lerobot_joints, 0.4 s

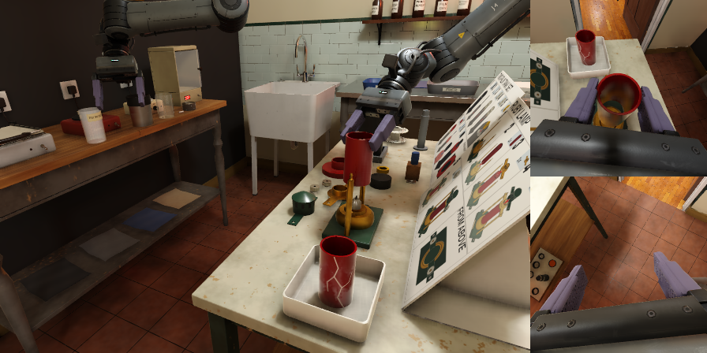R joints 29 -2 57 77 66 -101 22, 455 -474 250, 44 37 -82, 64 -77 0, 94. L joints 42 42 -121 101 50 -38 -122, 404 143 203, 78 -27 -57, -33 -94 0, 55. Torso joints 772. Base. Camera 1062 279 415, -80 -44 -40, -46 89 -4
{"right_j1.pos": 29.1, "right_j2.pos": -1.5, "right_j3.pos": 56.8, "right_j4.pos": 77.1, "right_j5.pos": 66.2, "right_j6.pos": -100.9, "right_j7.pos": 21.7, "right_grip.pos": 100, "left_j1.pos": 41.8, "left_j2.pos": 42.5, "left_j3.pos": -120.9, "left_j4.pos": 101.0, "left_j5.pos": 50.0, "left_j6.pos": -38.2, "left_j7.pos": -121.6, "left_grip.pos": 59, "t1.pos": 771.7, "forward.pos": 0.0, "left.pos": 0.0, "turn_left.pos": 0.0}

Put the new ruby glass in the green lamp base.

{"right_j1.pos": 29.1, "right_j2.pos": -1.6, "right_j3.pos": 56.9, "right_j4.pos": 77.1, "right_j5.pos": 66.2, "right_j6.pos": -100.8, "right_j7.pos": 21.6, "right_grip.pos": 100, "left_j1.pos": 37.4, "left_j2.pos": 37.1, "left_j3.pos": -121.1, "left_j4.pos": 88.2, "left_j5.pos": 49.3, "left_j6.pos": -33.4, "left_j7.pos": -115.9, "left_grip.pos": 53, "t1.pos": 772.0, "forward.pos": 0.1, "left.pos": 0.1, "turn_left.pos": 0.0}
